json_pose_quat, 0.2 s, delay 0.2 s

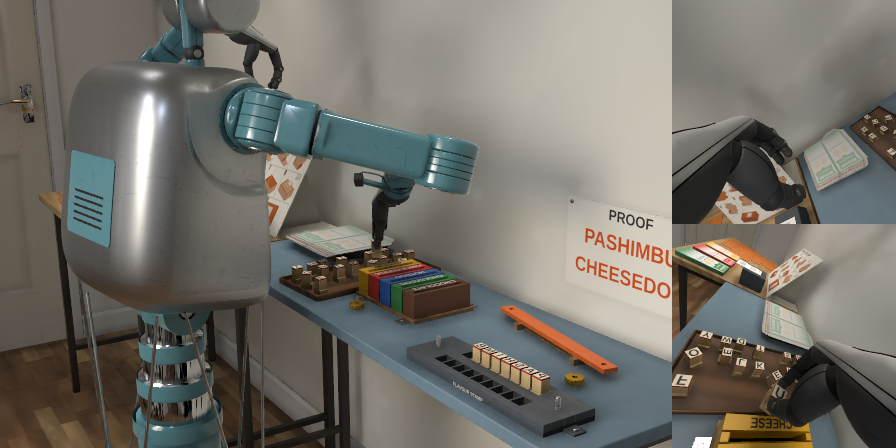R 458 -83 108, -14 9 -99, 60 80 -1, 5, tips 15 32 124, 16 59 125, 7 44 63. L 412 250 429, 0 0 -100, -100 0 0, 39, tips 15 -19 124, 24 -74 125, 6 -74 125. Base. Camera -729 -1403 589, 61 75 -24, 77 -64 -3
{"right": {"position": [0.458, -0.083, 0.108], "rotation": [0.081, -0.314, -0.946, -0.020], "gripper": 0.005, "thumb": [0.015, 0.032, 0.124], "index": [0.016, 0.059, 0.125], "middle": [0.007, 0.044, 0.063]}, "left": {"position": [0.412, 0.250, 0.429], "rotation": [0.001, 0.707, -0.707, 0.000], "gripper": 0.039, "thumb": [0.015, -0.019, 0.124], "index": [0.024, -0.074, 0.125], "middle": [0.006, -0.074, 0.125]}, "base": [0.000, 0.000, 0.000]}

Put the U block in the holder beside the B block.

{"right": {"position": [0.413, -0.199, 0.108], "rotation": [0.084, -0.456, -0.886, -0.021], "gripper": 0.000, "thumb": [0.017, 0.050, 0.118], "index": [0.019, 0.044, 0.119], "middle": [0.007, 0.045, 0.063]}, "left": {"index": [0.024, -0.073, 0.126]}}
